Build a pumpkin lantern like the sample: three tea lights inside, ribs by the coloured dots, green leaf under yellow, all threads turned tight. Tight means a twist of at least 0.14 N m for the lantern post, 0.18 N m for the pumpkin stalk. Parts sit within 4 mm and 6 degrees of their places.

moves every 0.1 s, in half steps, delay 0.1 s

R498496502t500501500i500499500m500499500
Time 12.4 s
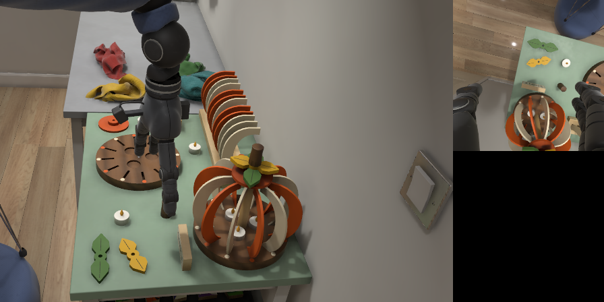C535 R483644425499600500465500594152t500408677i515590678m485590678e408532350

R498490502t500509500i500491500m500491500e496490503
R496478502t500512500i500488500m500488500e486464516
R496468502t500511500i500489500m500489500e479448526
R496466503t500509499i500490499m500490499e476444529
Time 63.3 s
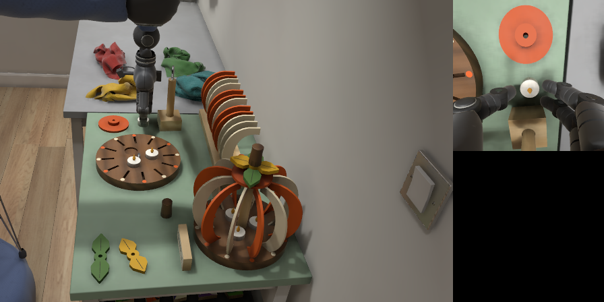C535 R457702573500600500490500600042t500467676i515532678m485532678e468574475

R498510502
Ri500501501
R498500502
hold
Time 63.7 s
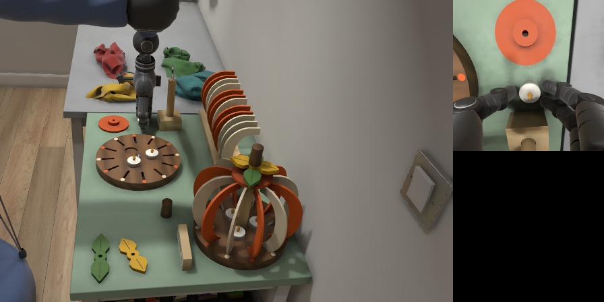C535 R457707573500600500490500600041t500468676i515532678m485532678e468577475

hold
Rt500503501i500495500m500497501
Rt500504501m500496501
Rt500504500i500494500
Rt500506500i500494500m500494500
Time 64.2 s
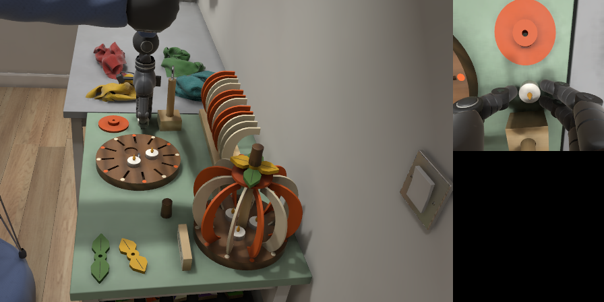C535 R457707573500600500490500600038t500469677i515529678m485530678e468577475

Rt500506500i500495500m500494500
Ri500494500m500494500
Rt500499500i500499500m500498500
Rt500506498i500495498m500496498
Rt500512496i500492497m500492497
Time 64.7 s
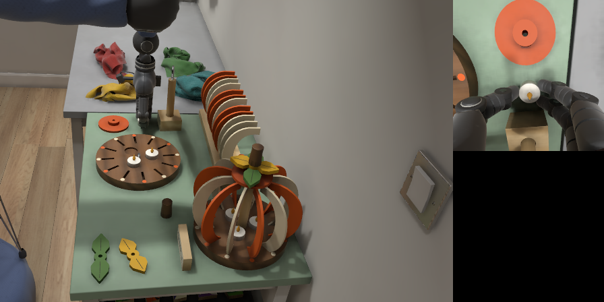C535 R457707573500600500490500600029t500473677i515524679m485525679e468577475

Rt500516494i500489496m500490496
Rm500490497
Ri500489497m500489497
hold
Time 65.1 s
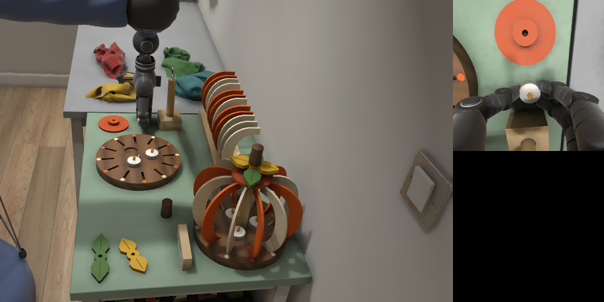C535 R457707573500600500490500600026t500475676i515524678m485524678e468577475

hold
hold
R498496500
R498490500
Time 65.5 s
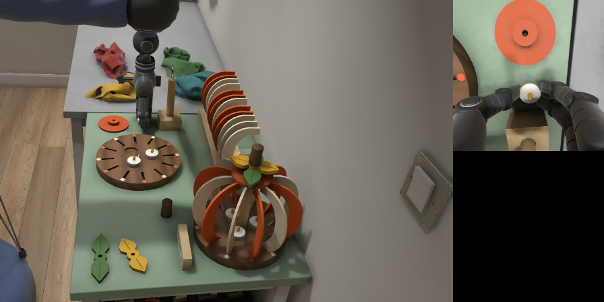C535 R457707573500600500490500600026t500475676i515524678m485524678e468577475

R498480500500502500500e500484498
R497470494500504500500
R497462477498512500500
R495458459498522500500
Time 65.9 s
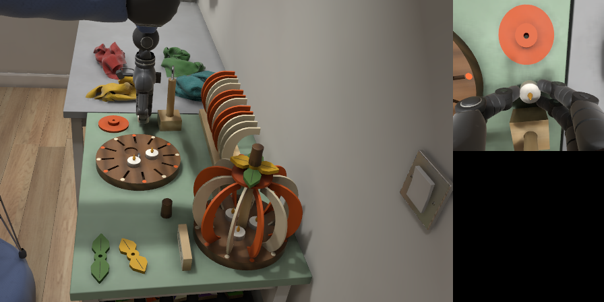C535 R457703573500600500492500600026t500475676i515524678m485524678e468574474

R494464435500536500500
R493472410500546500500
R493480394500554500500e500486399
R491486390500560502500e496460399
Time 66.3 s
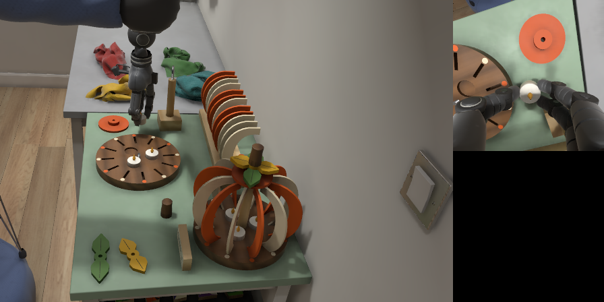C535 R456696559500600500516500599026t500475676i515524678m485524678e469571459

R491494392500558502500e492472400
R492498398498556502500e490496398
R492508414498546502500e490516416
R496510435498534500500e490514434
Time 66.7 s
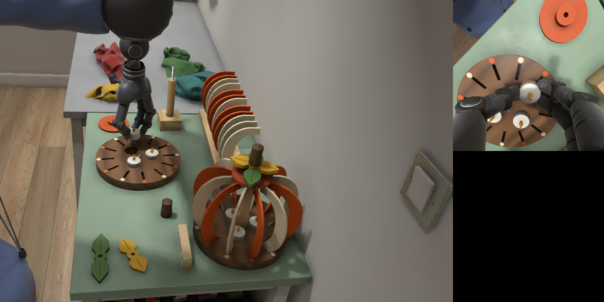C535 R455695534500600500560500580026t500475676i515524678m485524678e468566438

R497514461498520500500
R496516481498510500500
R498502498500504500500
hold
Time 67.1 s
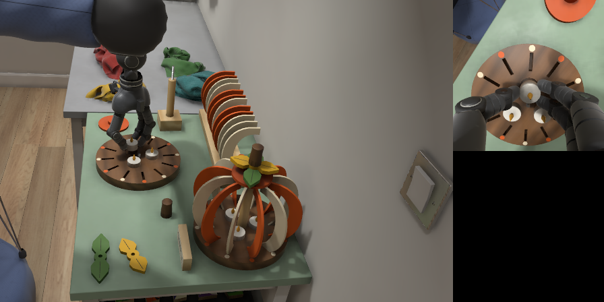C535 R454698526500600500570500571026t500475676i515524678m485524678e466569428

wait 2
R498500502
Rt500513496i500488496m500488496
R498502502
R498502502
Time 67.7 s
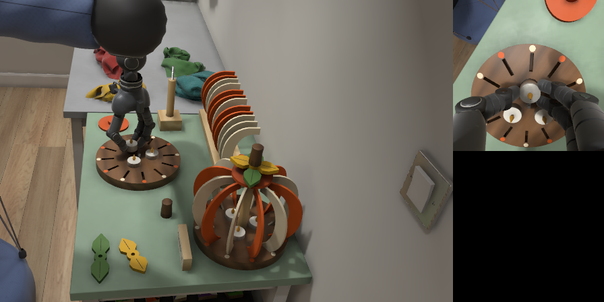C535 R454698526500600500570500571026t500475676i515524678m485524678e466570428

R498506502
R498508502
R498510502
R498508502
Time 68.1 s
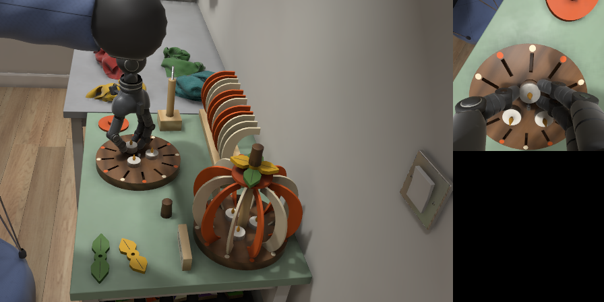C535 R454700526500600500570500571026t500475676i515523678m485524678e466571428

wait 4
Rt500507498i500494498m500494498
Rt500501500i500499500m500499500
Rt500498500i500502500m500502500
Rt500497500i500503500m500503500
Rt500496500i500504500m500504500
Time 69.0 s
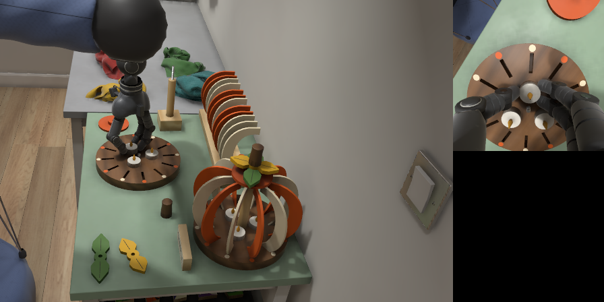C535 R454701526500600500570500571029t500474677i515525678m485525678e467572429

Rt500492500i500508500m500508500
Rt500490500i500509500m500508500
Rt500491500i500509500m500508500
Rt500493500
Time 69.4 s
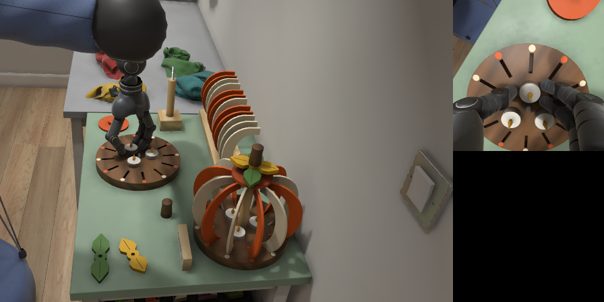C535 R454701526500600500570500571038t500469676i515530678m485530678e467572428

hold
Rt500501500i500499500m500499500
R500494502t500508499i500493499m500494499
R500482502t500514497i500489498m500489498
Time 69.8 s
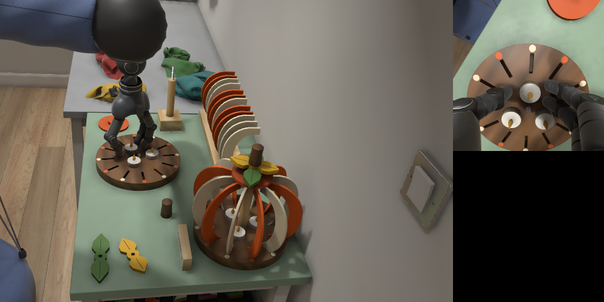C535 R454701526500600500570500571052t500461676i515536678m485536678e466572428

R498466502500498500500t500514497i500489498m500489498
R499448508500488500500t500497501i500503501m500503501
R506434519500472500500e497450508
R514426534498450500500e499438526
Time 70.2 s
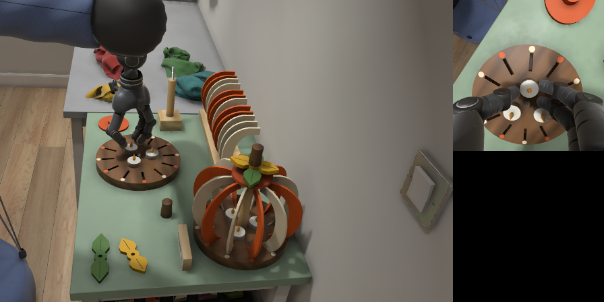C535 R454695526500600500568500574030t500474674i515526677m485526677e466568428

R520426549498426500500m500503500e499436538
R525432559498412500500i500501500e500442548
R527438562498406500500e500448552
R525444559500406500500e496448552
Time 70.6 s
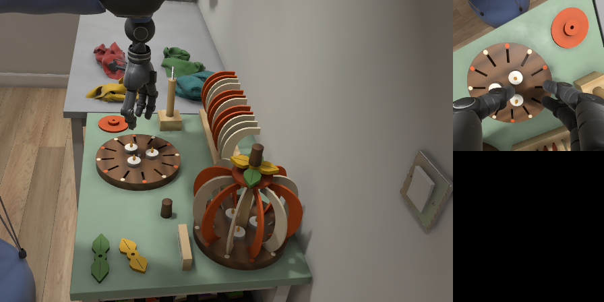C535 R459680536500600500524500597046t500465676i515533678m485533678e466554436

R525446559500406500500e494448552
R527444562500404498500e491446555
R525444559500406498500e489450555
R525444559500406500500e485446555
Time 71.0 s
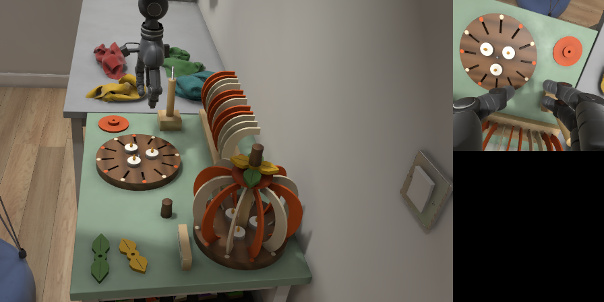C535 R465669548500600500456500590046t500465676i515533678m485533678e464542448

R527444562500404500500
R527446562500406498500
R525450559500404498500e480452562
R525458559500404498500e478452566
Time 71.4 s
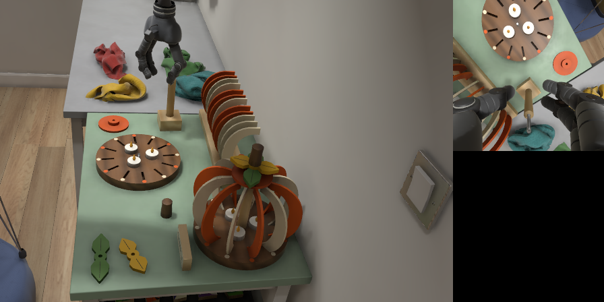C535 R471659559499600500412500548046t500465676i515533678m485533678e461530460

R525468559500408500500e478462566
R522484553500418500500e482478562
R519500543500432498500e488490551
R511510527500456498500e496502534
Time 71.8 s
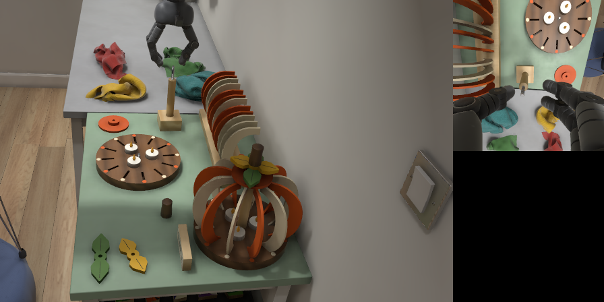C535 R477651572499600500402499481046t500465676i515533678m485533678e456521474

R504512515500478498500e500506518
R499506506502492498500
hold
R498498502500500500500
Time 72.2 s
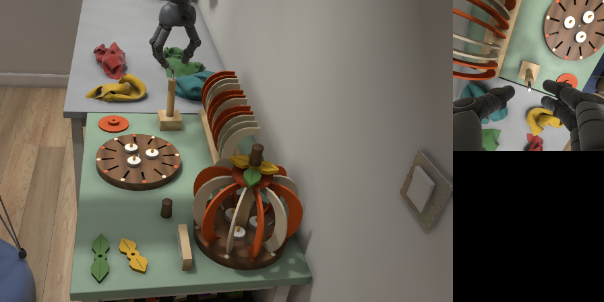C535 R479653577500600500411500454046t500465676i515533678m485533678e455521479

hold
hold
hold
R496500502i500499500
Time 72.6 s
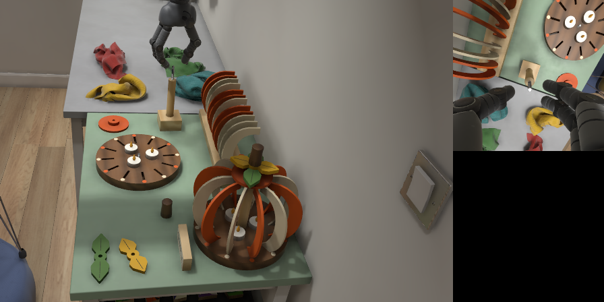C535 R479653577500600500411500454046t500465676i515533678m485533678e455521479

R496510502t500505500i500495500m500495500
R496524502
R496544503i500495500
R496558503i500498500m500499500
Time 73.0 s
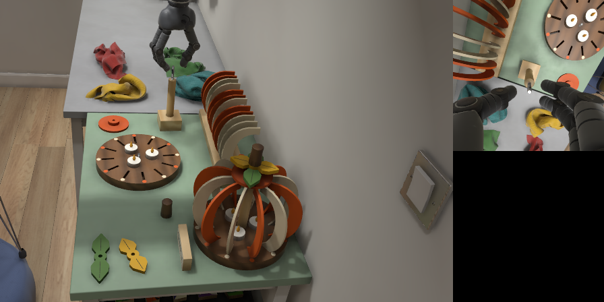C535 R479657577500600500411500454038t500469676i515529678m485530678e456523480

R498562502t500506499i500495499m500496499
R498558502t500502500i500498500m500499500
R498540502t500506498i500495498m500495499
R496520502t500498501i500502501m500500501
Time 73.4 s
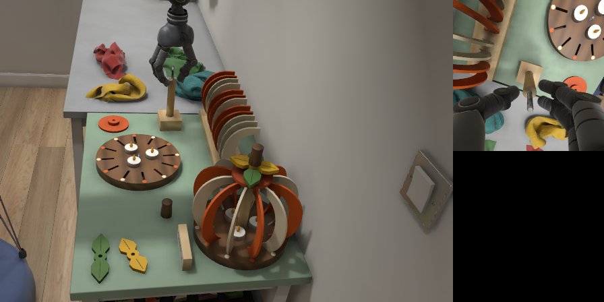C535 R479669577500600500411500454031t500473676i515526678m485527677e459532482

R498506500
Ri500503501
hold
hold
Rt500506500i500494500m500494500
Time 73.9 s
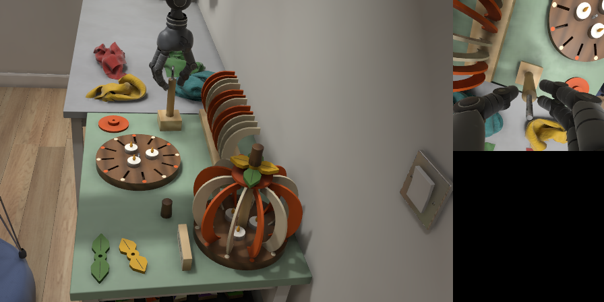C535 R479672577500600500411500454033t500471677i515527678m485527678e460534482

hold
hold
Rt500506500i500494500m500494500
Rt500506500i500494500m500494500
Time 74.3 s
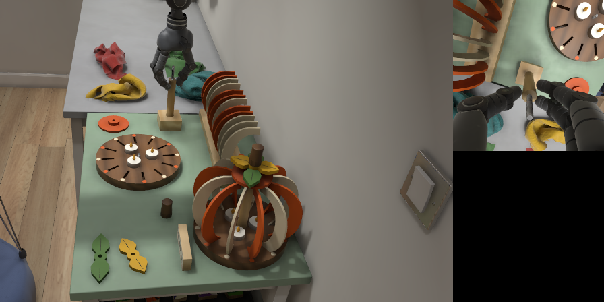C535 R479672577500600500411500454022t500477677i515522678m485522678e460534482

Ri500494500m500494500
Rt500501500i500499500m500494500
Rt500503499i500497499m500498499
Rt500507497i500495498m500497498
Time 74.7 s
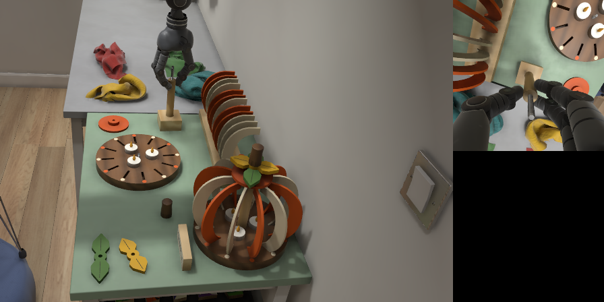C535 R479672577500600500411500454015t500480677i515519679m485517679e460534482

Rt500509497i500493498m500496498
hold
Rm500495498
hold
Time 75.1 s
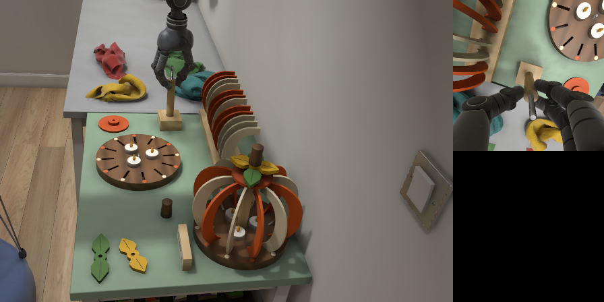C535 R479672577500600500411500454013t500482677i515518679m485516678e460534482

Ri500493497
R498494502
R498490502e498494504
R498480502
R496466502
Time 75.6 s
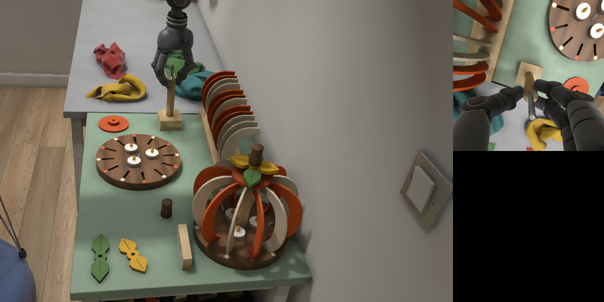C535 R479671577500600500411500454013t500482677i515518678m485516678e459533482

R494456497500494500500
R493448489500484500500
R489450476500468500500t500508497i500493498
R485460460500446500500t500509496i500492497m500494498
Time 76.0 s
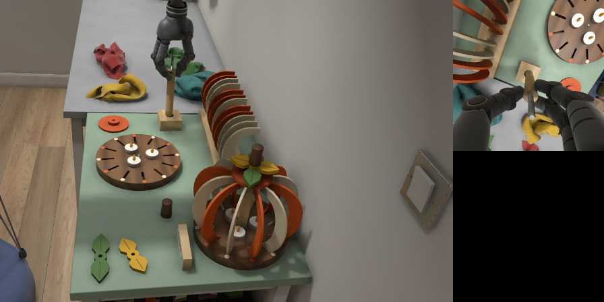C535 R478662575500600500415500447013t500482677i515518678m485516678e458527480

R479474441500424500500t500510496i500491497e483448460
R475484424498408500500e479444453
R471490420498398500500e478446451
R471494420498396500500e478452451
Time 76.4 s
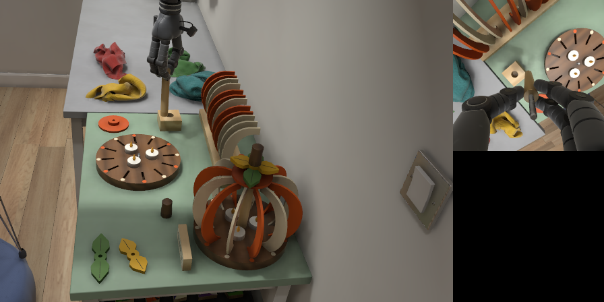C535 R474657562501600500459500409012t500482676i515518678m485516678e454515471

R471492420498396502500e475452453
R473492422498400502500e475454453
R473494424500400502500e475458455
R475494424500402500500e475462457
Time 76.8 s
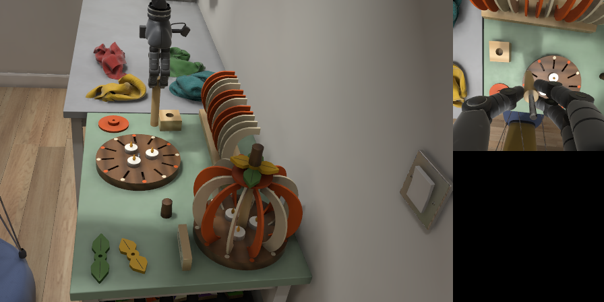C535 R469656547501600500524500403012t500482676i515518678m485516678e448504460

R475494422498402500500e475462457
R473500424498404500500e476468461
R474508428498406502500e483480460
R479516441500422500500e504514448
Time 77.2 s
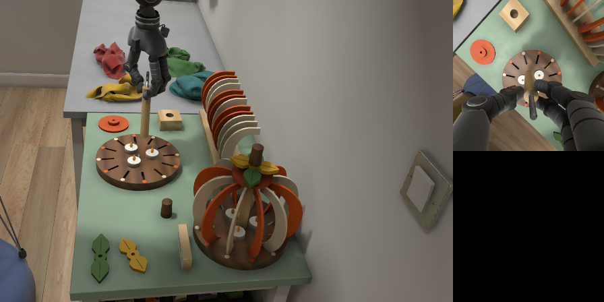C535 R463656528501600500587499451012t500482676i515518678m485516678e442495451

R485524458500442500500e525544441
R491528475498466500500e534554456
R495524489498484502500e527544477
R496512500e515524492
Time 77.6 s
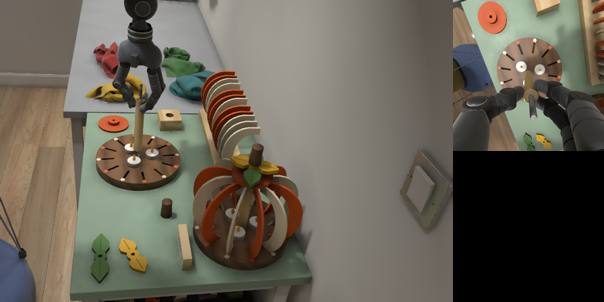C535 R461662520500600500599500485012t500482676i515518678m485516678e445500440

Re506510497
hold
hold
R498498500500500498500e505512491
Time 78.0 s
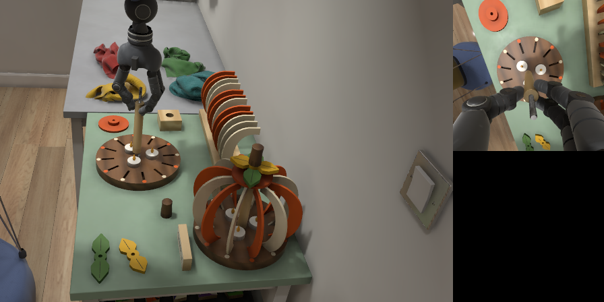C535 R460663520500600500599500487012t500482676i515518678m485516678e446503439

R500498502500500496500e510520485
R500500502501500494500e512524483
R498500502499500494500e512524485
R496502502e509518491
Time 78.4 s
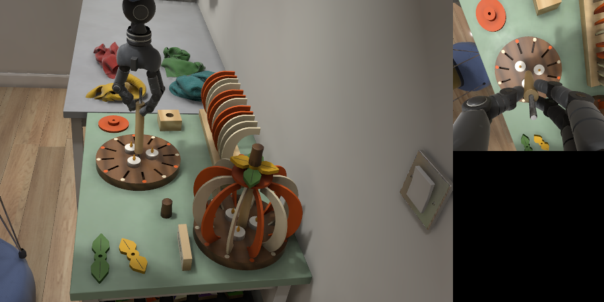C535 R461663520502600500599498487012t500482676i515518678m485516678e448506437

R498504502500500498500e506512497
R498508502
R496512502
R498512502e511520495
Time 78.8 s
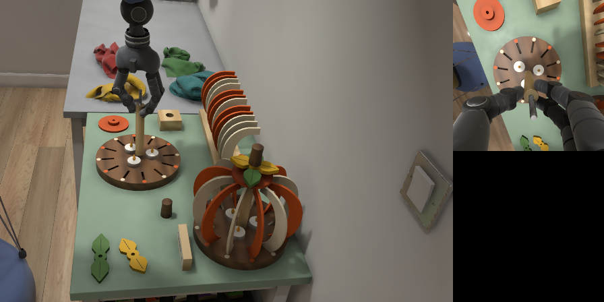C535 R461665520504600500599496487012t500482676i515518678m485516678e449508436

R500506502e514528488
R498502502
hold
hold
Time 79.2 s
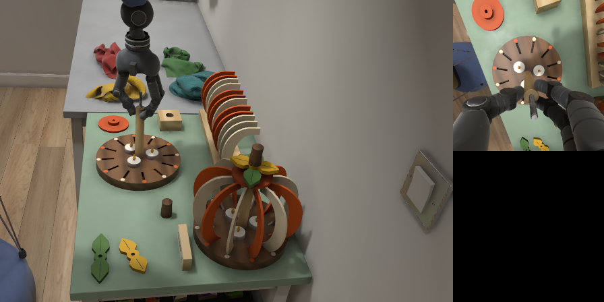C535 R461667520504600500599496487012t500483676i515518678m485516678e451512435

R498498502500502500500
R498498502500510500500
R498500502500538500500t500508497
R498500504500568500500m500495499e521550478
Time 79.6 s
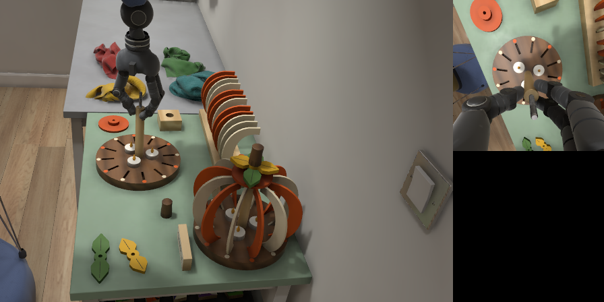C535 R461667520504600500599496484012t500483676i515518678m485516678e451512435

R499498506500588500500
R502498504500596500500i500491497
R502498504500598500500
R500498504500600500500
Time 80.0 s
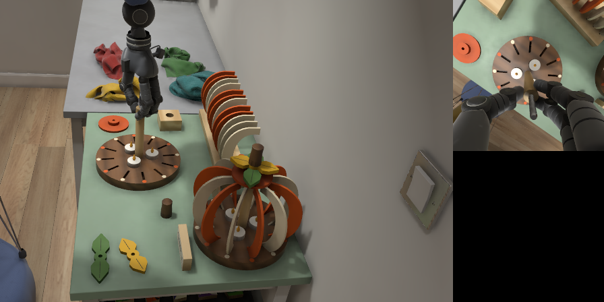C535 R461667520503600498573496432012t500482676i515518678m485516678e454520432

R502498504500602500500
R502500502500602500500e509528491
R504498502500602500500
R504498502500600500500
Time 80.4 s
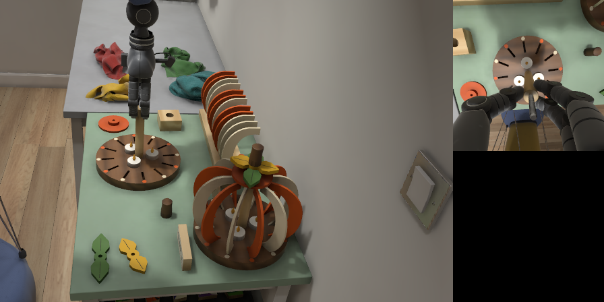C535 R462667521500600497498497400012t500482676i515518678m485516678e456526430

R502498500500602500500e508528485
R502498498500602500500
R502498498500602500500
R502498498500602500500e505528478
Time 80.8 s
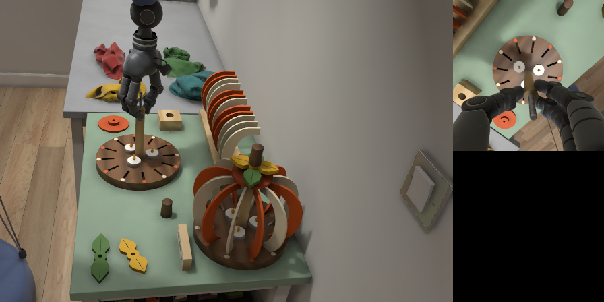C535 R462667521498600497438496422012t500482676i515518678m485516678e458531427

R502498498500600500500
R500498498500600500500e500516480
R500498496500596500500e498508484
R498498498500594500500
